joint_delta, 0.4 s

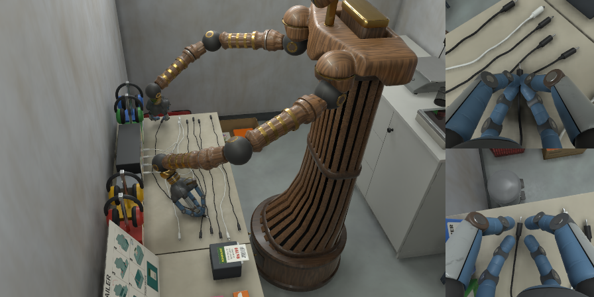R joints 34 84 -115 68 73 -86 -86, 784 -421 54, -9 -49 -87, -60 72 -35, 30, tips 0 -25 179, 25 0 179, 0 25 179, -25 0 179. L joints 27 78 -117 65 90 -105 -43, 636 327 22, -54 45 -72, 6 87 50, 5, tips 0 12 177, 10 -1 176, 3 -13 177, -13 2 177. Torso joints 415. Base. Camera 723 1539 1381, -12 -76 -63, -99 15 1

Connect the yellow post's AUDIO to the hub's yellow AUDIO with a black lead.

R498480486474491527498501t500500500i500500500m500500500r500500500 L515534502579480486482495t500494496i489501494m498511493r512498493 B500500500
